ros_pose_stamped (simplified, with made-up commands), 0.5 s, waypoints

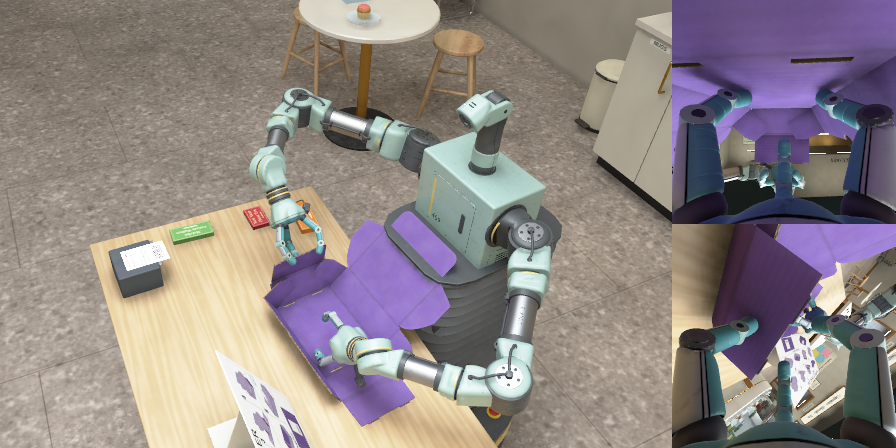R 463 -125 955, -1 76 -65, 0 65 76, 69, tips 0 -41 146, 37 22 146, -37 22 145. L 481 55 835, -4 -79 -61, 88 26 -39, 80, tips 0 48 146, 42 -24 146, -42 -24 146. Base. Camera 1046 907 2127, -41 -62 -67, -85 52 4
right_pose: {position: {x: 0.4631, y: -0.1246, z: 0.9549}, orientation: {x: 0.004, y: -0.908, z: -0.418, w: 0.004}}
right_gripper: {position: 0.0689}
right_thumb: {thumb_x: 0.0000, thumb_y: -0.0414, thumb_z: 0.1455}
right_index: {index_x: 0.0373, index_y: 0.0215, index_z: 0.1457}
right_middle: {middle_x: -0.0370, middle_y: 0.0216, middle_z: 0.1453}
left_pose: {position: {x: 0.4807, y: 0.0553, z: 0.8348}, orientation: {x: 0.470, y: 0.765, z: -0.385, w: 0.213}}
left_gripper: {position: 0.0805}
left_thumb: {thumb_x: 0.0000, thumb_y: 0.0482, thumb_z: 0.1464}
left_index: {index_x: 0.0420, index_y: -0.0243, index_z: 0.1464}
left_middle: {middle_x: -0.0417, middle_y: -0.0238, middle_z: 0.1462}
base: {forward: 0.0000, left: 0.0000, turn_left: 0.000}

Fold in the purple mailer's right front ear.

right_pose: {position: {x: 0.4634, y: -0.2206, z: 0.9360}, orientation: {x: 0.003, y: -0.911, z: -0.412, w: 0.005}}
right_thumb: {thumb_x: 0.0000, thumb_y: -0.0430, thumb_z: 0.1455}
right_index: {index_x: 0.0372, index_y: 0.0215, index_z: 0.1458}
right_middle: {middle_x: -0.0369, middle_y: 0.0211, middle_z: 0.1454}
left_pose: {position: {x: 0.4791, y: 0.0549, z: 0.8249}, orientation: {x: 0.471, y: 0.766, z: -0.385, w: 0.207}}
left_gripper: {position: 0.0976}
left_thumb: {thumb_x: 0.0000, thumb_y: 0.0550, thumb_z: 0.1464}
left_index: {index_x: 0.0630, index_y: -0.0241, index_z: 0.1455}
left_middle: {middle_x: -0.0421, middle_y: -0.0239, middle_z: 0.1462}
base: {forward: 0.0000, left: -0.0001, turn_left: 0.000}
